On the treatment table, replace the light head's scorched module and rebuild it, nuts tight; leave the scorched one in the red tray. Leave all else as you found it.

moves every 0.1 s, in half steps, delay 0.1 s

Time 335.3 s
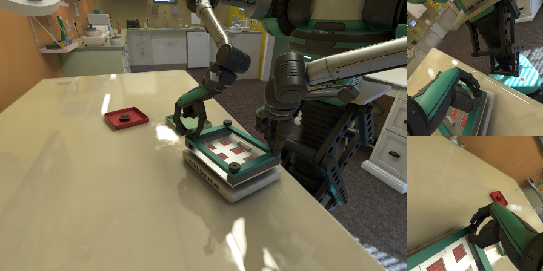C528 R491569388500600500406500535025t515527624i524567625m506567625r490540566l479539559e500484454 L544567364500600501481501402022t515472624i523434626m506434625r490460566l479461559e609491318

R497498500500532500500t502524492i499489497m500490496l501500497 Lt500502501i501500500m500504501r500500501l500500501
R496498499499556502500t503523492i499491497m500492497r500500497 Lt500501500m500498501r500500501
R494498501499584502500t503523492i499491498m499492498r500500497l501501498 Lt501489497i499505499m500502498r500500498l501500499
R494498501500600500500t504523492l501501498 Lt502482495i499508498m500506497r500500497l501500497
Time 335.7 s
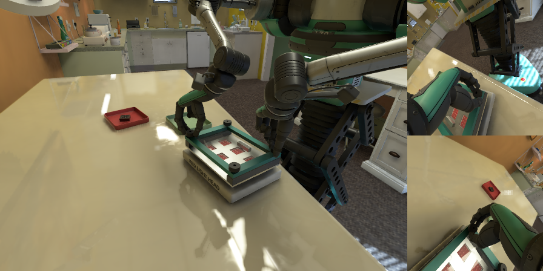C528 R492569388500600500422500562017t514531623i524563624m506563623r490540562l479539556e501486450 L544567364500600501481501402021t515471624i524435625m506435625r490460566l478461560e609491318

R494498501500606500500t505523492r500500497l500500498 Lt501486496m500506498r500500497
R496498502500600500500m500492497l500500498 L500498503500510500500t502486496i499508498m500506498r500500497l501500497
R496498502500592500500t507523492i498492497r500501497l500500498 L500498503500528500500t502484495i498509497m500507497r500500497
R496498502500584500500 L499500502498556499500r500500497l501500498
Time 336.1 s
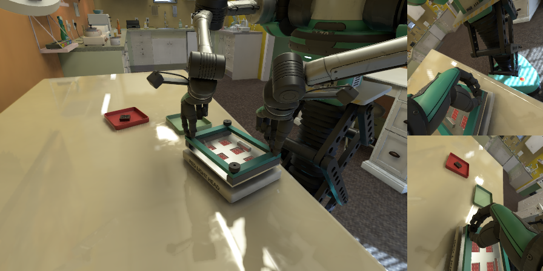C528 R492569388500600500484500599016t512531624i524562625m505563624r491540559l479540554e506494442 L544567364500600501476501403017t515469624i524436625m506437624r490460562l479461556e609491318

R496498502499578502500r499501498l500501498 L500500500498582499500m500506498r500500497l500500498
R498498503499576502500 L500498500500598500500l500500498
R498496503500576500500 L498500499500604500500i499509498r500499497l500500498
R498498503500576500500i498490497r500502499l500501499 L498500499500606500500
